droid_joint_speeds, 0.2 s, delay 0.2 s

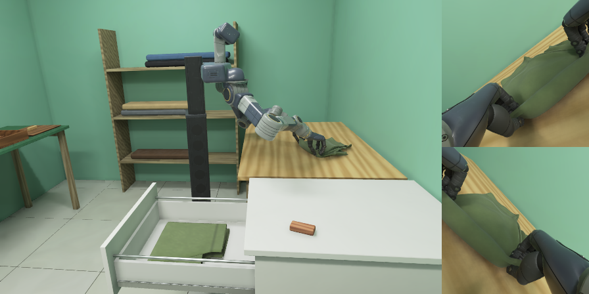R joints 66 67 -110 106 21 -42 57, 519 -199 222, 22 5 -97, 95 19 23, 5, tips 15 28 125, 21 48 125, 2 50 125, -13 47 122, -28 49 109. L joints 26 34 -78 100 -5 -73 53, 511 13 224, 23 -3 -97, -97 12 -23, 5, tips 16 -30 125, 21 -51 126, 2 -49 126, -13 -47 122, -28 -49 109. Torso joints 539. Base. Camera -136 -1649 747, 9 95 -30, 99 -10 -4

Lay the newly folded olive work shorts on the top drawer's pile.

[0.05, 0.09, 0.07, 0.12, 0.08, -0.04, -0.02, 1.00, 0.000, 0.000, 0.000, 0.000, 0.000, 0.000, 0.000, 0.000, 0.000, 0.000, 0.000, 0.000, 0.000, 0.000, 0.000, 0.00, 0.02, 0.02, 0.12, -0.06, -0.06, -0.01, 1.00, 0.000, 0.000, 0.000, 0.000, 0.000, 0.000, 0.000, 0.000, 0.000, 0.000, 0.000, 0.000, 0.000, 0.000, 0.000, 0.001, 0.000, 0.000, 0.00]
